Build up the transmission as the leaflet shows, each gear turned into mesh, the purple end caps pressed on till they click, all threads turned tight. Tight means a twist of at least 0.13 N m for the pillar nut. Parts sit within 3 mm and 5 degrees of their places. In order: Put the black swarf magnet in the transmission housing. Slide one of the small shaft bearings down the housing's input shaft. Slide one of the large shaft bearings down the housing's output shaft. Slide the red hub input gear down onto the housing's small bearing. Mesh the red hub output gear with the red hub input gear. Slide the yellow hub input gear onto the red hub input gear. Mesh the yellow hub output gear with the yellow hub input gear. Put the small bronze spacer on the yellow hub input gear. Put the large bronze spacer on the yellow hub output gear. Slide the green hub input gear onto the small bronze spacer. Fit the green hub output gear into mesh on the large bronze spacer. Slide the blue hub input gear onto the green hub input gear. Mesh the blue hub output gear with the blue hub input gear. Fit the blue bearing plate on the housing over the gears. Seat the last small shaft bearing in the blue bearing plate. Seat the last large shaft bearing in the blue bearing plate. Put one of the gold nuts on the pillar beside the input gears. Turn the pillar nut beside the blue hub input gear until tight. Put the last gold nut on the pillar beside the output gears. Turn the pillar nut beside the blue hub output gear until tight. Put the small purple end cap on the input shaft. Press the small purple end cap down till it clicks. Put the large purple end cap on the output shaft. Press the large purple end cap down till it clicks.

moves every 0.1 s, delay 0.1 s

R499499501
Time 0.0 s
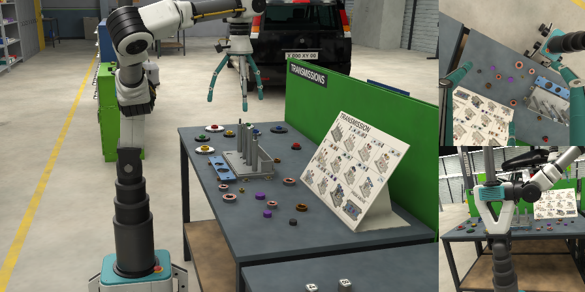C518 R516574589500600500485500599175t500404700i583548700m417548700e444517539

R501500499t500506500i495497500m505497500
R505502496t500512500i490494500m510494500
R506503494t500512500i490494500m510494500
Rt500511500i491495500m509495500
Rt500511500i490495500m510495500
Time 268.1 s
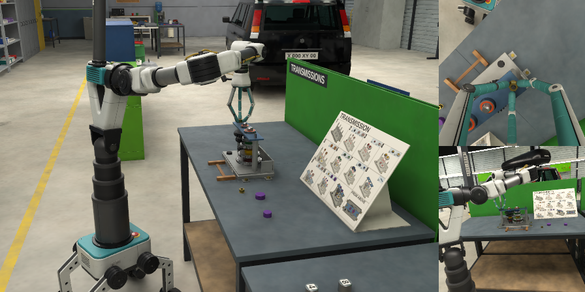C518 R524621707499600500585501552017t500488700i516510700m488507699e487553627

Rt500500499m504497500
R499499501m504497500
R499499501500511499500t500503499i498499499m501500499
R498499501500530499500t500509497i491495497m507496497
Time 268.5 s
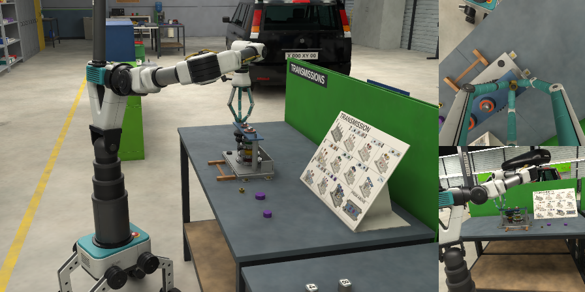C518 R524621707500600500586500551015t500487700i516509700m491505700e487553627

R498499500500548500500t500513496i486492495m512493495
R499498500500559500500t500515495i484491494m515491493
R499498501500563500500t500516494i482491493m517489492e499499499
R499498501500564499500t500518493i479490492m519488491
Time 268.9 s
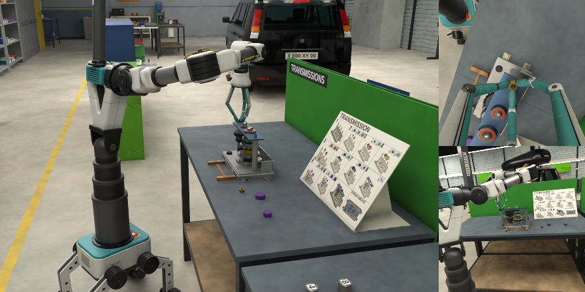C518 R524621707499600500600501504012t500488699i515507699m493505699e487552627

R500498501500565499500t500520492i477489491m520487490
R501498500500565499500t500521492i477489490m522487489
R501498500500565499500
R502498500500565499500t500521492i477490491
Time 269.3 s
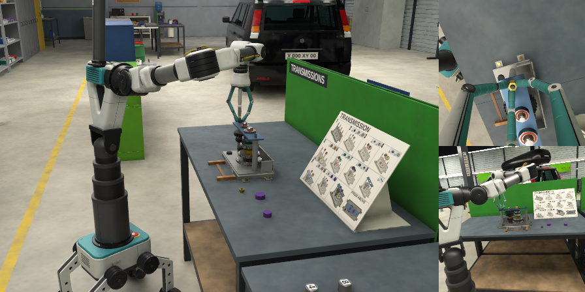C518 R524621707499600500577500437011t500488699i514507699m492504699e486550627

R502498499500565499500
R502498499500565499500
R502498498500558499500
R502498498500545499500i481489492
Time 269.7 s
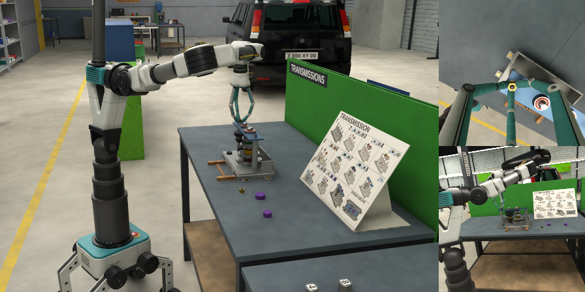C518 R523621708499600500516500401011t500487700i512507699m491503699e485547627

R502498498500533499500
R502498497499526499500e500499500
R502498497499524500500
R502498497499523500500
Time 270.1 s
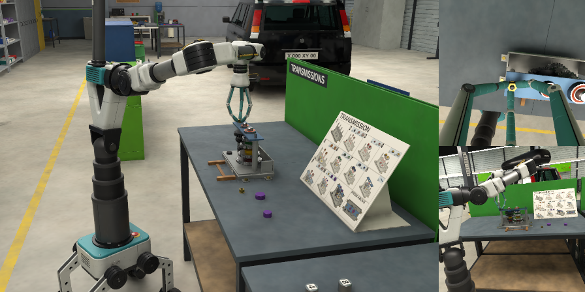C518 R524621708500600501476501403011t500488700i512508698m490502699e484545627

R502498496499523500500
R502498496499523499500i484487492m525489489
R501498496499523499500
R501498496499523499500
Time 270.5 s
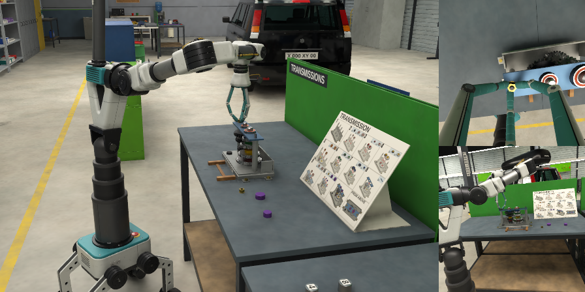C518 R524621708499600500452500412011t500488700i511508698m489502699e484544628

R501498496499523499500
R501498496499523499500t499521492i485487493m527490488
R501498496499523500500
R501498496499523500500
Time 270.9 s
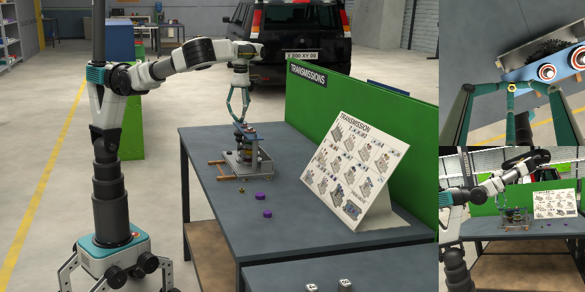C518 R524621708500600500431500428011t500488699i511507698m489503699e484542628

R501498496499523500500t499521492i486486493
R500498496499523499500
R500498496499523499500
R500498496499523499500
